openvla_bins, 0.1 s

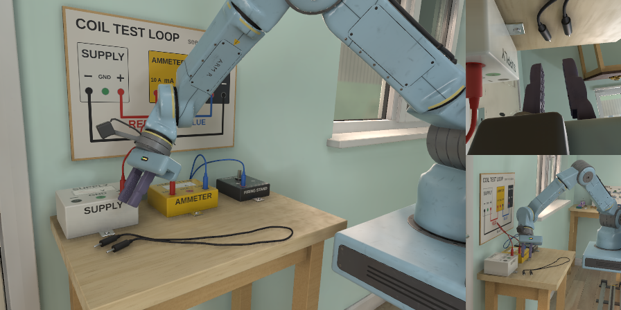R -190 74 568, -40 88 -27, 76 15 -63, 20. Camera 264, 4 -98 -19

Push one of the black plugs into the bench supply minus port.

128 133 129 121 135 137 72
